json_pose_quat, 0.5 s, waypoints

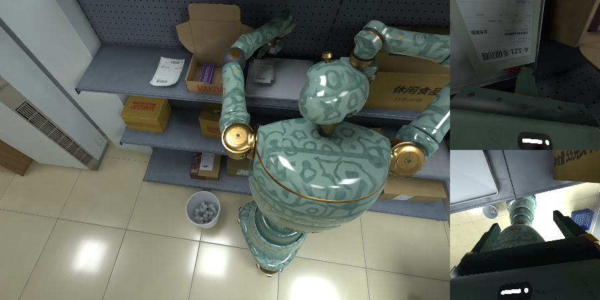R 329 -119 1251, 0 0 -100, 0 -100 0, 110. L 607 207 1145, 11 42 -90, 23 87 43, 0. Base. Camera -347 194 1932, 47 11 -87, 14 -99 -5
{"right": {"position": [0.329, -0.119, 1.251], "rotation": [0.000, -1.000, 0.000, 0.001], "gripper": 0.110}, "left": {"position": [0.607, 0.207, 1.145], "rotation": [0.031, 0.125, 0.967, 0.220], "gripper": 0.000}, "base": [0.000, 0.000, 0.000]}

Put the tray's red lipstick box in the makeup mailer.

{"right": {"position": [0.330, -0.119, 1.251]}, "left": {"position": [0.607, 0.195, 1.143], "rotation": [0.030, 0.125, 0.967, 0.219]}}
